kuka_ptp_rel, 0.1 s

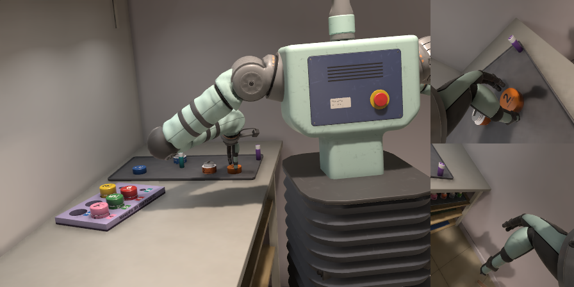R joints 52 51 -48 143 88 -135 132, 378 -137 163, -1 0 -100, 100 0 -1, 81, tips 13 -10 103, 18 89 104, 3 90 105. L joints 14 58 -29 129 48 -89 84, 407 269 34, 0 0 -100, -100 -6 0, 59, tips 13 -3 104, 20 -75 105, 5 -75 105. Torso joints 255. Base. Camera -1258 406 544, 97 -5 -25, -7 -99 -8

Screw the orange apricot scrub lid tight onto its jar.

L: PTP_REL {A1 -0.17, A2 -0.10, A3 -0.12, A4 -0.24, A5 -0.41, A6 0.41, A7 -0.19}
L: GRIP(59.6)
